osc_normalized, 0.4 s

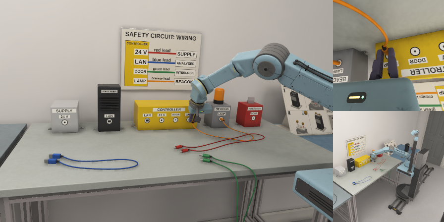R 650 410 884, 44 1 -90, 0 100 0, 11. Base. Camera -461 850 1230, 93 -26 -25, -26 -96 6

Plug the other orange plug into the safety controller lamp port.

[0.088, 0.003, -0.011, 0.000, 0.000, 0.000, 0.99, 0.000, 0.000, 0.000]
